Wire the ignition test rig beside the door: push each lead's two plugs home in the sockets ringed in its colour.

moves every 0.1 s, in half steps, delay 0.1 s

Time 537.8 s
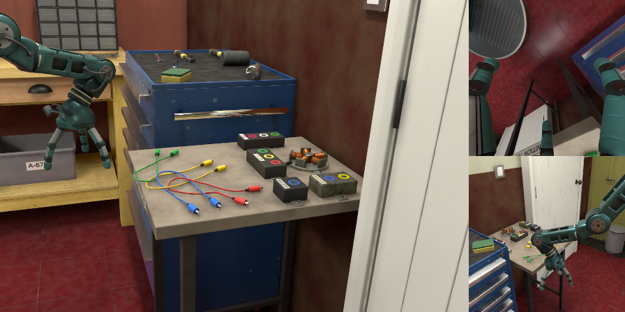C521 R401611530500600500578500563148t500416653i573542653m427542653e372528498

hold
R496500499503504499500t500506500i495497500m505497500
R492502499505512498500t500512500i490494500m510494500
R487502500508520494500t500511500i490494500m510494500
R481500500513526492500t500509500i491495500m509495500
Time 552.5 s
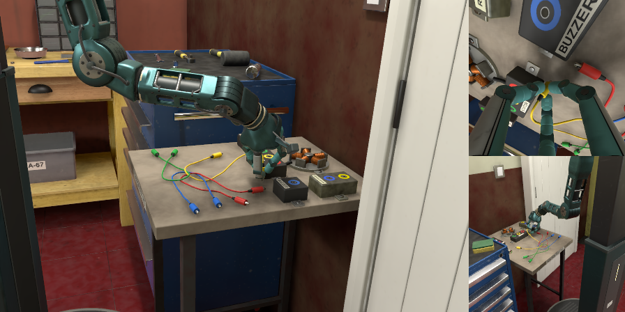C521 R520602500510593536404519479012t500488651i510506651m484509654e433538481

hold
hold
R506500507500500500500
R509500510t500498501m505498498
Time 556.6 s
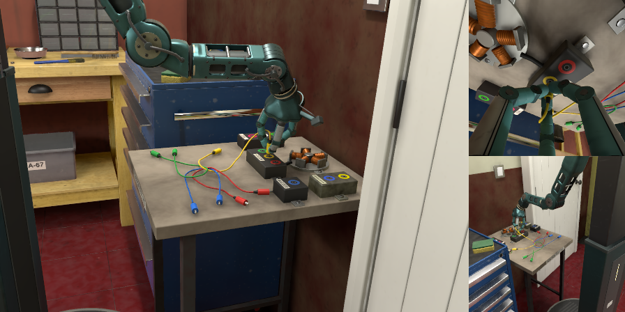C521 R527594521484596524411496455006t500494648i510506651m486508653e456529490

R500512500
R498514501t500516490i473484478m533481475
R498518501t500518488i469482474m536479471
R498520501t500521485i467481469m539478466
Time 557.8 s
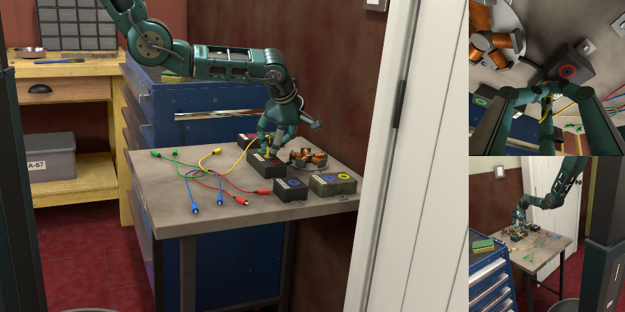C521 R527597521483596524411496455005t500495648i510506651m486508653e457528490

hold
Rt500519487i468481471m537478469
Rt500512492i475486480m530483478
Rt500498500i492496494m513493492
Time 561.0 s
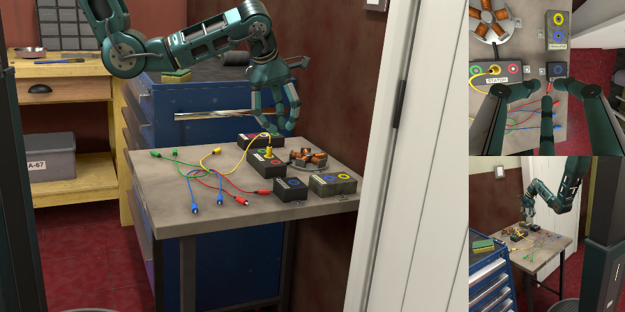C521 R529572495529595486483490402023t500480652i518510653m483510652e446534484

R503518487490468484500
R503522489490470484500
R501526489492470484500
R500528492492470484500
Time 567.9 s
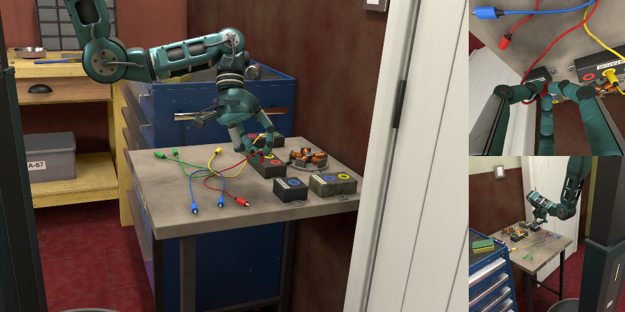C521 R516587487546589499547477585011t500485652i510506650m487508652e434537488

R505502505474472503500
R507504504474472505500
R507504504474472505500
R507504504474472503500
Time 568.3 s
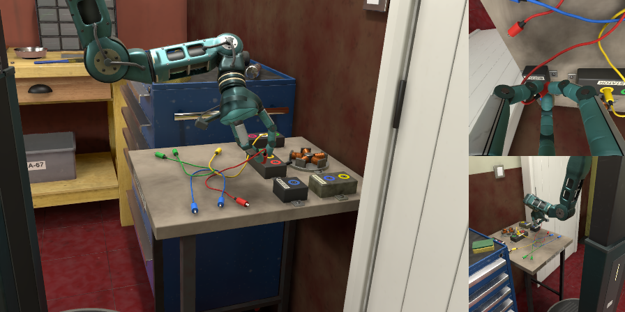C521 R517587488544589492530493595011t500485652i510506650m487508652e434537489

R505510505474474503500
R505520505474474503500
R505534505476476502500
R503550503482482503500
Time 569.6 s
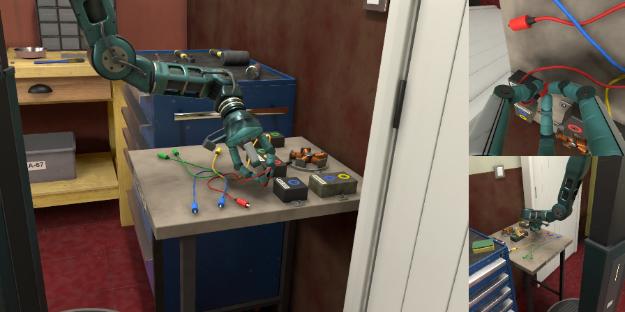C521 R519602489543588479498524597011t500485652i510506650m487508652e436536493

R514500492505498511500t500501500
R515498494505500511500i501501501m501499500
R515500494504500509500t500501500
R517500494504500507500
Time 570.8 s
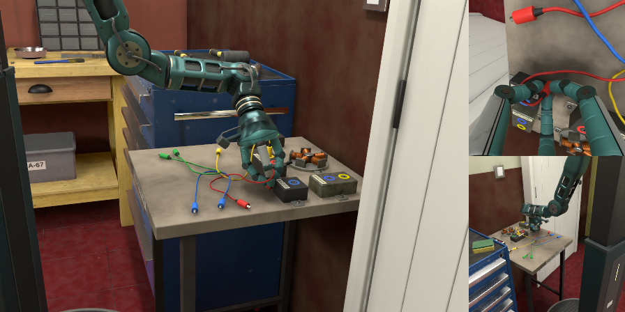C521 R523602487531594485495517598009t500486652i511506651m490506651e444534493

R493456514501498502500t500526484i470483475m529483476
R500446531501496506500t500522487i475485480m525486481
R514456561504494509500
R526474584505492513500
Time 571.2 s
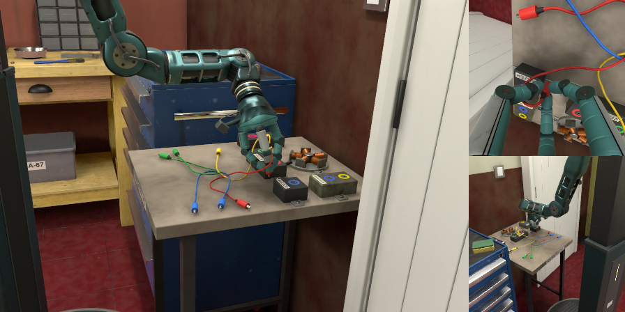C521 R522593490529595486494516598008t500487652i510506651m490506650e443534493

R528488584505492513500
R522496569505494511500t500524485i473484478m527485479
R513502550504494507500t500522487i474485480m525486481
R508504533503496505500
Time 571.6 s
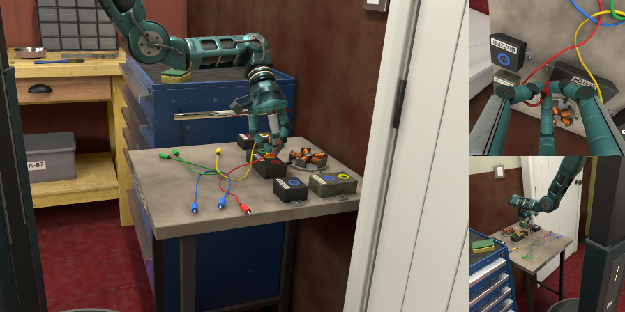C521 R527590507521597491487512598008t500487652i510506651m490506650e453528502

R504504515
hold
hold
hold
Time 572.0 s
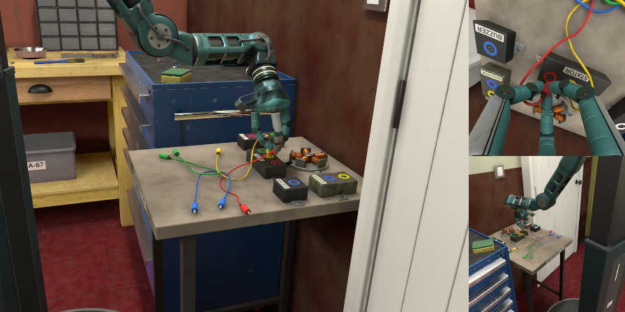C521 R528590512519598493485510598008t500486652i510506651m490506650e456526504

R500504500496500491500
R499510502489500482500
R497512503488500478500
R499510502488498478500
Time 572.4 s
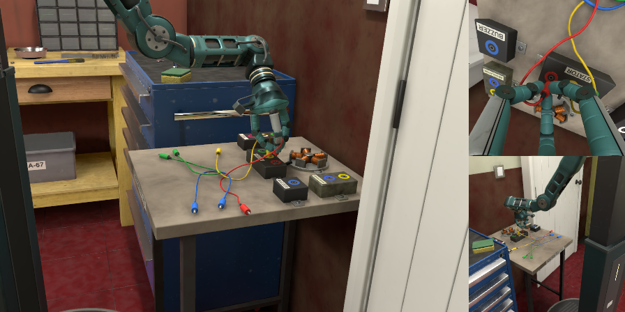C521 R528591512525596489486515598008t500486652i510506651m490506650e454527505

R498512501
R500512500499500496500
R502510499
R502510499
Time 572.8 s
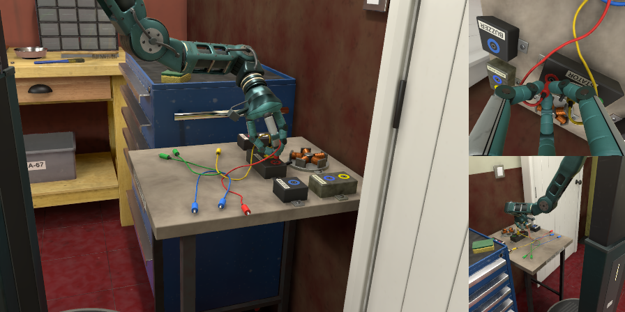C521 R528594512535592484487521597008t500486652i510506651m490506650e451528505

R500512500
R498518501t500525484i471483476m528484477
R500524500t500528481i468482472m531482473
R499530498t500530479i466480468m534481469
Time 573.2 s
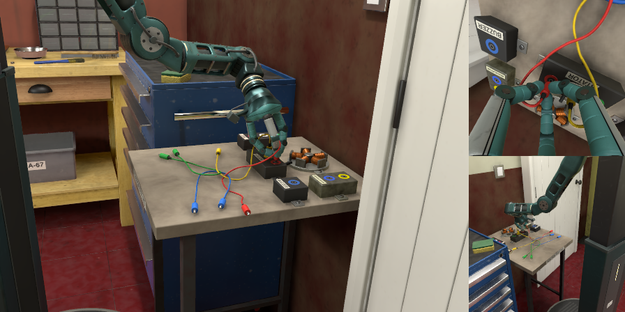C521 R528594512536592484488521597008t500487652i510506651m490506650e452528506

R498534499
R499540498m533481470
Ri466481470
hold
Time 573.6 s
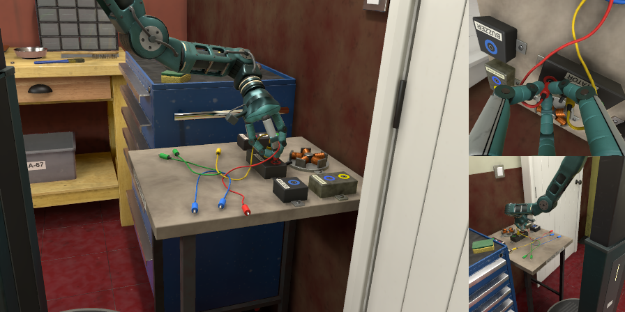C521 R528595512537591484488522597007t500487651i510506650m491505649e452527506

hold
R499518498
R500498500
R502488499499500504500
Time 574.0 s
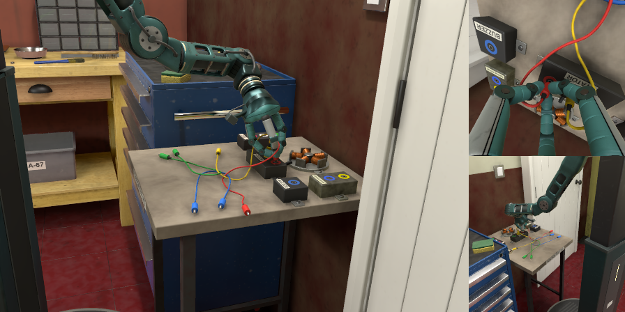C521 R528595512537592484488521597007t500487651i510506650m491505649e451528506

R500482500
R496476499t500525485i471483476m528484478
R496476499t500522488i475485481m524486483
R500482498m524486482
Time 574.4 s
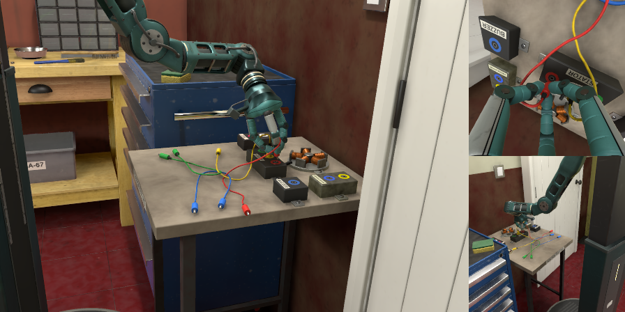C521 R528592513535592484488522597007t500487651i510506651m491505650e450529505

R504490499
hold
hold
R500500500
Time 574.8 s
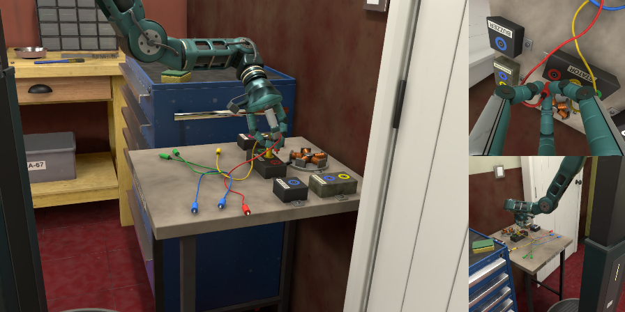C521 R528589512535592484488521597008t500487651i510506651m490506650e450529505

hold
hold
R502508499498500509500
R502514499498500515500
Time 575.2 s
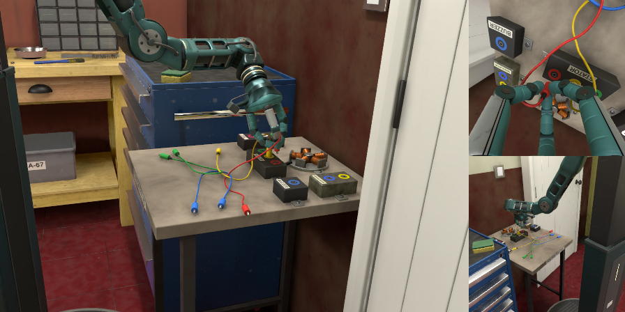C521 R528589512535592484488522597008t500487651i510506651m490506650e450529505

R504516499497500519500
R502516499496500517500
R501514502499500511500t500524486i473484479m526485480
R498512501t500522487i475485480m525486481
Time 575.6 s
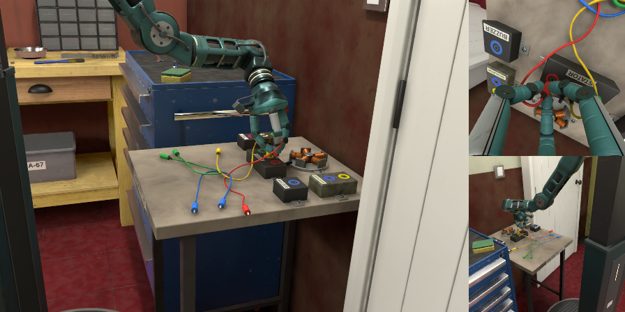C521 R528592512523596482485522596008t500487651i510506651m490506650e457524508

R500510500
R500512500
R500512500
R500514500
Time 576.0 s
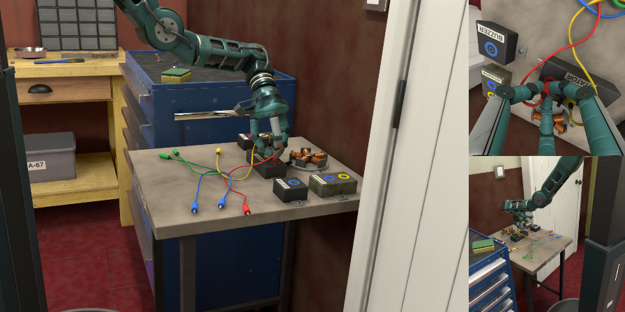C521 R528595512522596482485522596008t500487651i510506651m490506650e459523509

R498518501t500525485i471483477m528484478
R498520499t500528482i468482473m531482474
R498522499t500530479i466480468m534481469
R496524499
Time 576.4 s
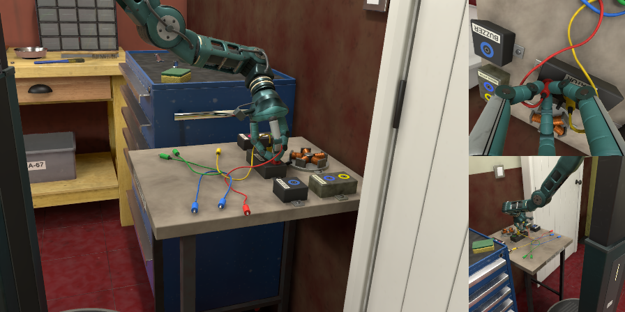C521 R528597512522596482485522596007t500487651i510506651m490506650e460522509

R495524497
hold
hold
R498510499
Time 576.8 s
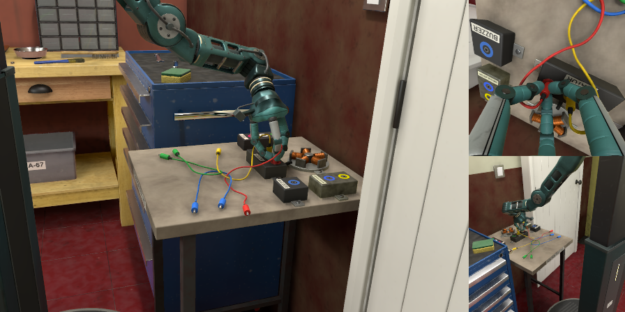C521 R529597512523596482485522596007t500487651i510506650m490506650e461521510

R500498500
R500498500
R500498500
Rt500527482i469482473m531482474
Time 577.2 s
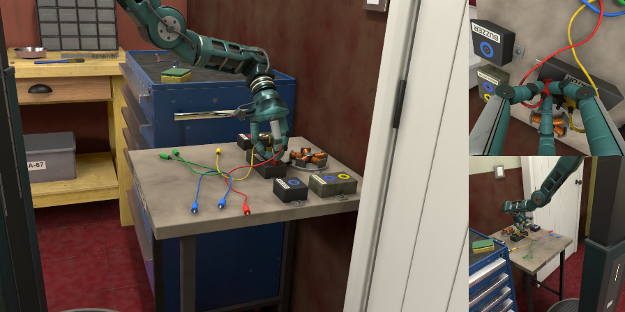C521 R529597512521596482484522596007t500487651i510506650m490506650e460522509

Rt500523487i474485480m526485481
R500498500t500521488i476486482m524486483
Rt500515492i482490488m518490488
R500498500t500504497i496497497m504498497
Rt500495500i506503501m494503501
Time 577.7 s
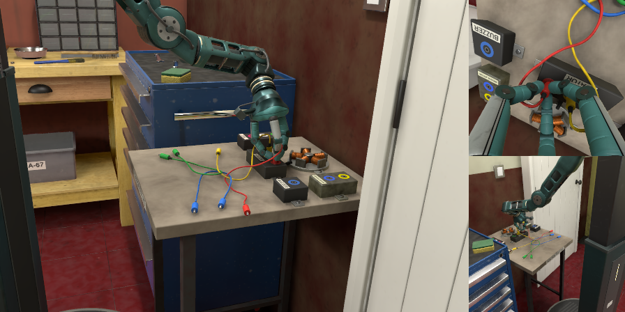C521 R529597512521596482484522596008t500486652i510506651m490506650e460522509

Rt500494501i507504502m493504502
Rt500494501i507504502m492504502
Rm496503501
Rt500497501i501501500m499501501
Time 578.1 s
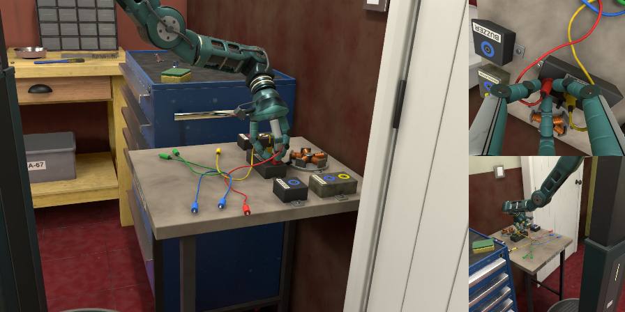C521 R529596512522596482485522596022t500480652i517510653m483510652e460522509

R500496498
R500488498
R500478498
R499462496498502500500
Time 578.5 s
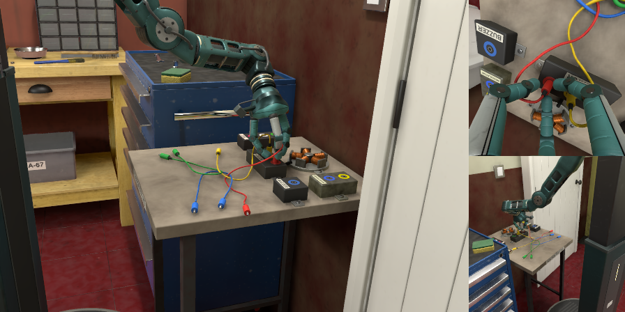C521 R528594512522596482485522596024t500479653i517510652m483510653e459523509

R496446493496504501500t500501500
R492430484493506504500
R486422469487510505500
R477432450483514506500
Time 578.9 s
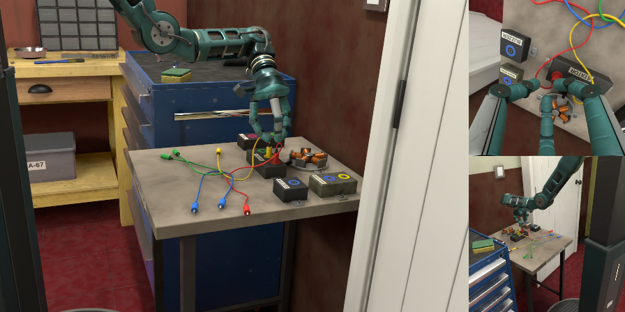C521 R527581509519595477488526596024t500479653i517510652m483510653e457525507

R466450434480516509500t500501500
R460478424478516510500
R457504420477516508500
R456532427477516508500
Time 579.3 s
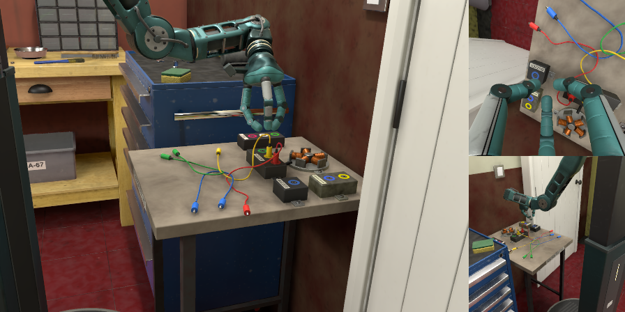C521 R519573494510592461497539592023t500480653i517510652m483510653e454527504

R458552434479514507500
R463566444481512507500
R467574453483510506500
R477572467486506504500
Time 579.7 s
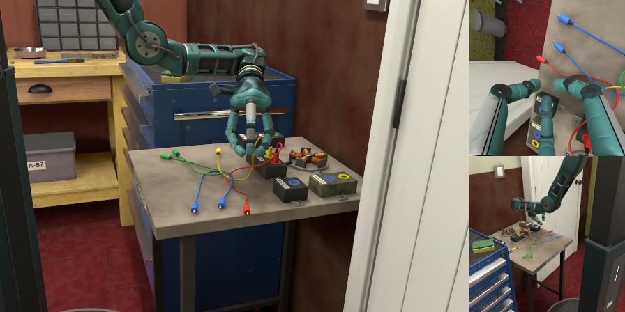C521 R511582481501586449503551586023t500480653i517510652m483510653e451530500

R484564477490504503500
R488550487494504502500
R494534491496504501500
R497518495
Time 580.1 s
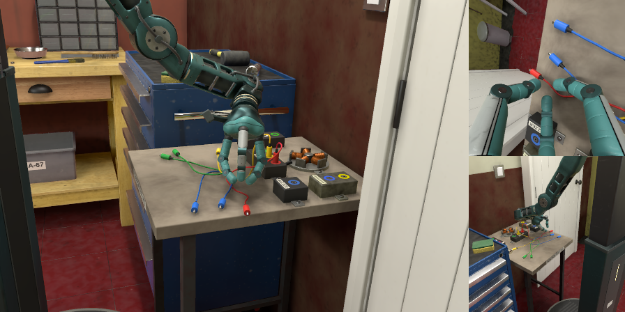C521 R507596475497581442505558581023t500480653i517510652m483510653e456527501

hold
hold
hold
R490502494500502502500
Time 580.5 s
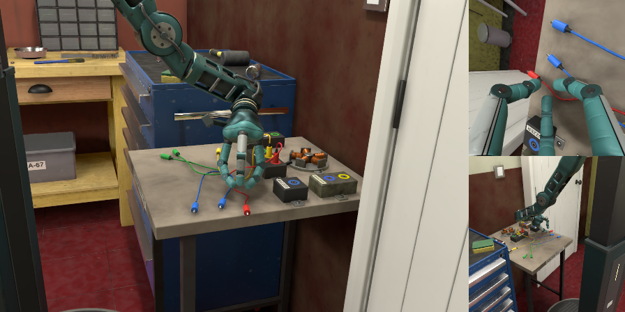C521 R506599475497581441506559581023t500480653i517510652m483510653e459525502

R480506487500506502500
R469510477500508500500
R463512470500510500500
R466510472500510500500
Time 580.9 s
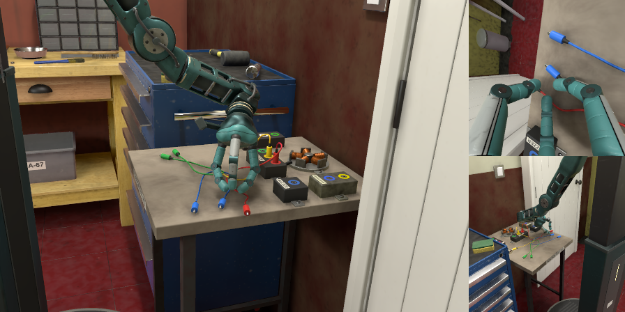C521 R502600472494581442508559581023t500480653i517510652m483510653e456527499

R477508481500508500500
R489514490
R497520497
R500518500
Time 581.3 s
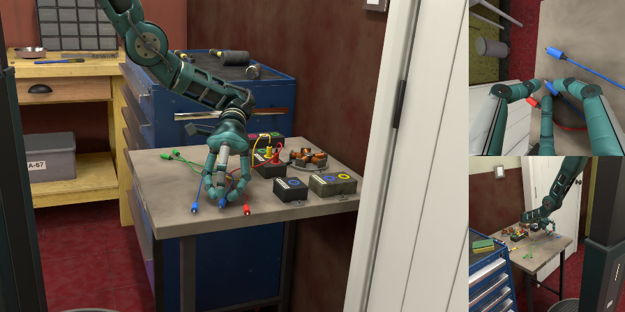C521 R497603467491581442513559580023t500480653i517510652m483510653e453530497

R501514502
hold
R500502500
hold
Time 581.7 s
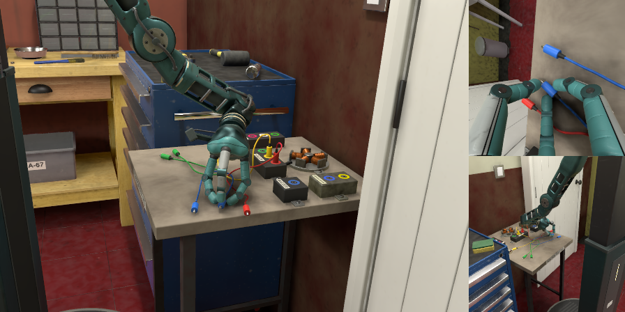C521 R497605468491581442513559580022t500480653i517510652m484509652e456527498

hold
Rt500505500i496498500m503498500
hold
Rt500502500i498499500m501499500
Rt500504498i496497498m505497498
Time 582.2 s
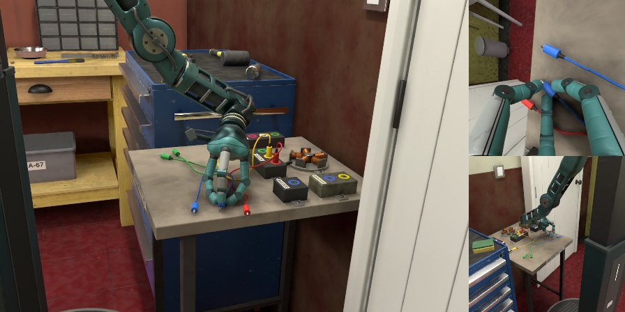C521 R497606467491581442513559580016t500485653i514508652m486508652e456528498

Rt500501500i498499500m501499500
hold
R500500500m501499500
Rt500499500i498499500
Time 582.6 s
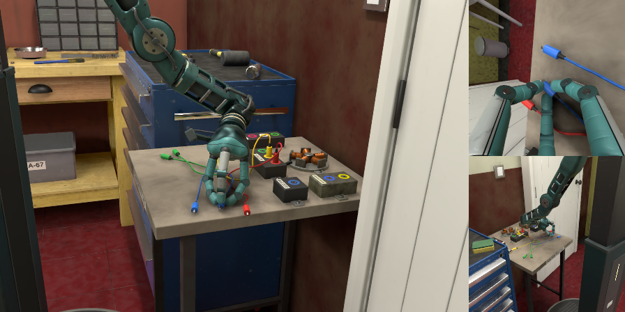C521 R497606467491581442513559580014t500486653i514508653m486508653e456528498

R502496499
R502486499502500499500
R502470499508504500500
R506450498515506500500i498499499m502499499
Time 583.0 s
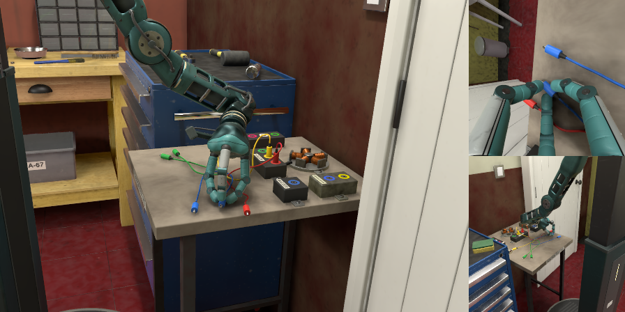C521 R497603468490582443513558581014t500485653i514508653m486508653e454529497

R512440497521508501500i497499499m503498499
R521442494529512501500
R531454494533514500500
R538466494534514497500i497498498
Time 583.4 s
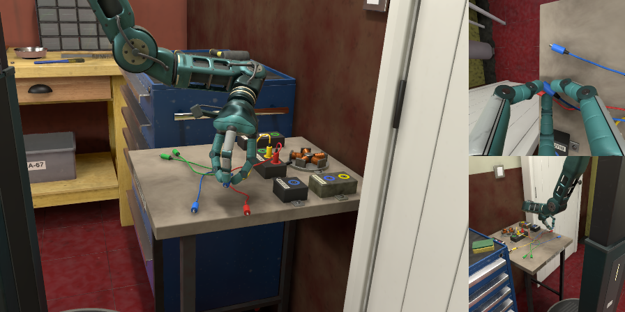C521 R499593467487589457518544588014t500485653i514508653m487508653e448532492

R540476494536514497500
R537482492536512495500
R537484492535512491500
R538488494534512489500
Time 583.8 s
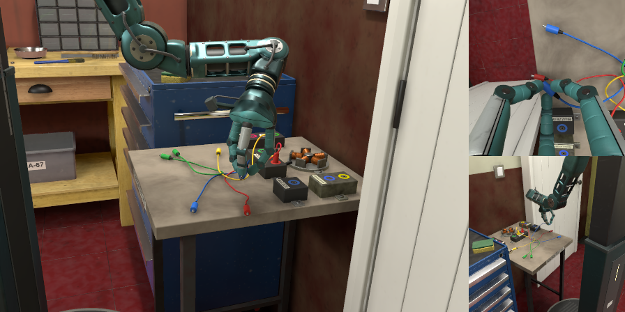C521 R509587467487598488529515594014t500485653i513508653m487508653e455530487

R538494494534510487500m503498498
R538498494533510485500
R538502494533510483500m504498498
R538506494532510481500
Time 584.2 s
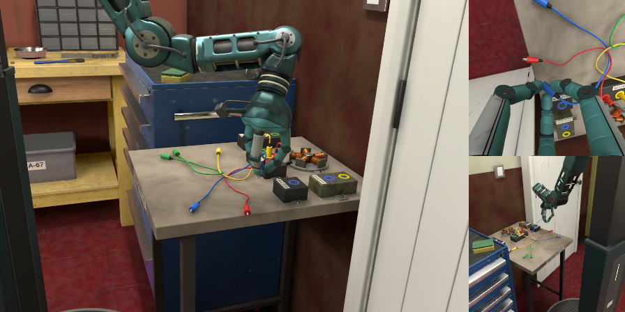C521 R517586466497599515537487592014t500485652i513508653m487508653e459527480

R533516493532510479500i497498498
R531530494531508477500
R526544495526506481500
R516554498519506485500
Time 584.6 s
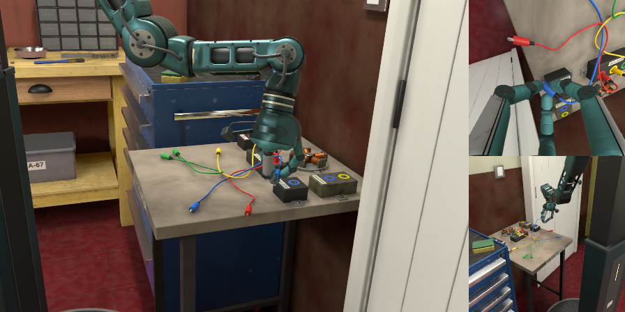C521 R525591466513592538539460583014t500485652i513508652m487508653e460526474

R508554498512504489500i496498499
R502544499506502492500
R500528500503502495500
R500512500
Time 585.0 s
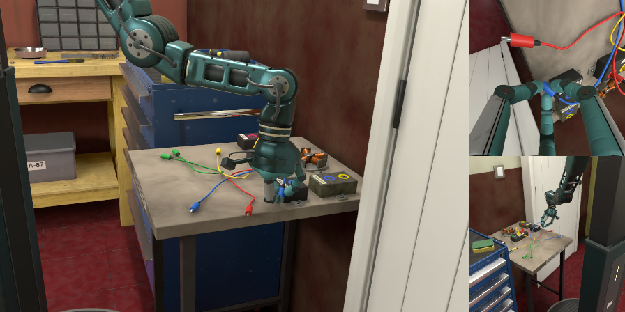C521 R527601466521587545537450578014t500485652i513508653m487508653e460526471

Rm504497498
hold
Ri496498498
R501500502
R504500507495500503500
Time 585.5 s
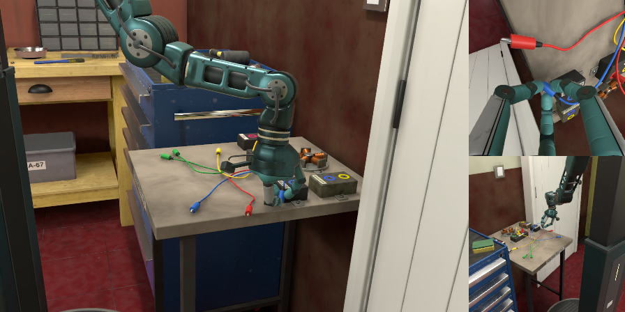C521 R527602466522587545538450578014t500485652i513508653m487508653e460526471

R508498514489500505500m505497498
R508498516487500505500
R506500515489500505500
R506502517491500504500
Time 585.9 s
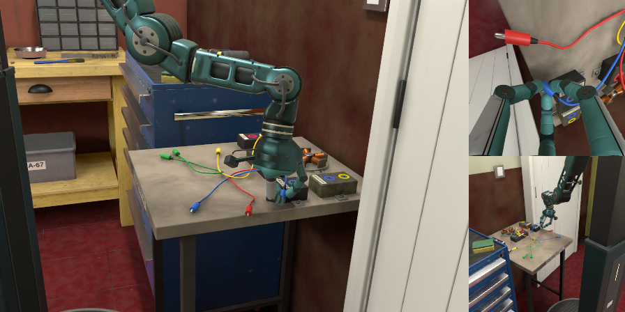C521 R528602467519590539539457581013t500485653i513507652m487507652e462525473

R507504519491500504500
R507504519493500504500
R507504521495498503500
R507506521
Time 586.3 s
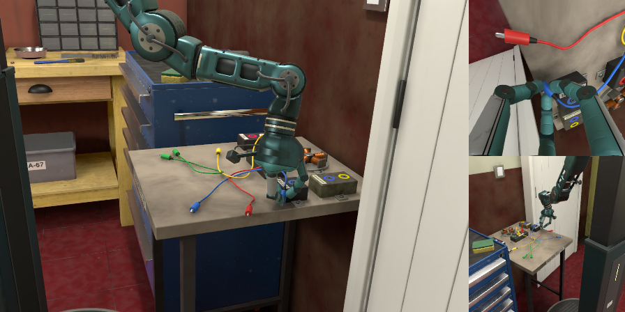C521 R529602468516594531541465584013t500485653i512507651m487508653e464523475

Ri499499500
hold
R500500506500500500500t500501500i501500501m508496497
Rm508495496
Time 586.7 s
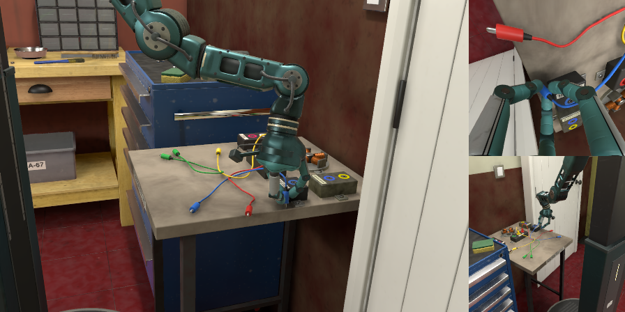C521 R530602470515594531541466585013t500484653i510506651m485509654e466522476

R500500506t500502499i502501501
hold
Rt500504498i500500501m509495495
R499500504t500516492i484491490m520489488
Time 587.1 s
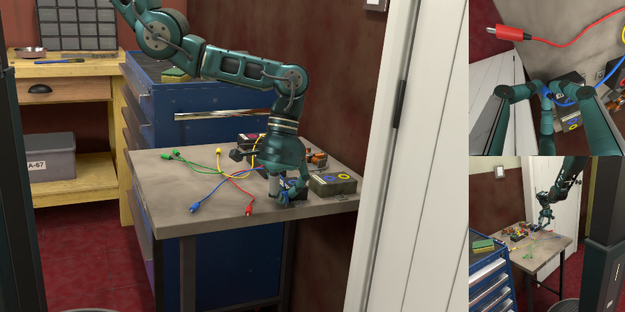C521 R530602470515594530541466585013t500484653i511506652m487507652e466522476

R499498502t500527484i470483477m531482476
R499490496t500533477i464479466m537479466
R498478492
R498462492500498500500i467481468m536479467
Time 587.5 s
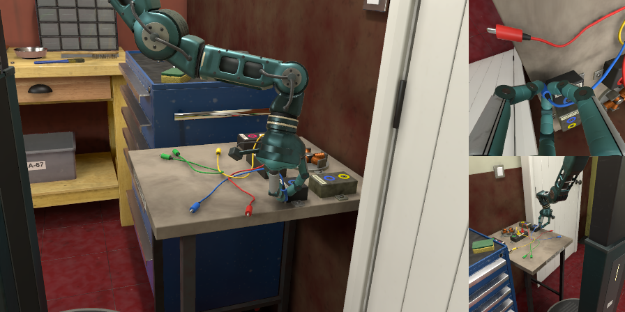C521 R529601470515594531541466585007t500486652i508505650m489506651e465523476

R499446494500494500500t500531479
R502452501498484500500
R509470512494474501500
R513486519494468501500
